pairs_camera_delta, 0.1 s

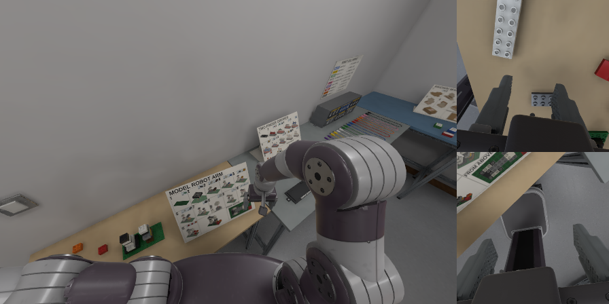R 124 223 635, 0 72 69, 100 -1 1, 94. L -604 558 525, 0 71 71, -35 -66 66, 49. Base. Camera 868, 0 -72 -69

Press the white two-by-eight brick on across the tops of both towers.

R: position x=+0 y=+0 z=+0 rotation rx=+0.0 ry=+0.1 rz=-0.1 | L: position x=-28 y=+45 z=-11 rotation rx=-0.5 ry=+0.8 rz=+1.4 | base forward=+0 left=+0 turn_left=+0.0
